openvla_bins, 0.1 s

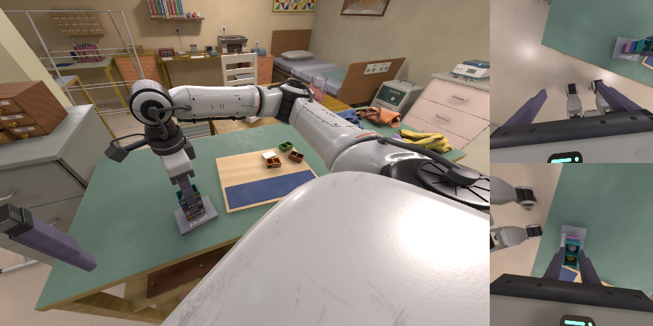R -158 86 455, 0 73 69, -54 -58 61, 35. L -280 180 202, 0 73 68, 66 -51 54, 128. Base. Head -48 43. Camera 494, 0 -73 -68

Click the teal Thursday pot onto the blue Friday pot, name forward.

128 131 130 128 128 128 51 128 128 128 128 128 128 255 128 128 128 128 128
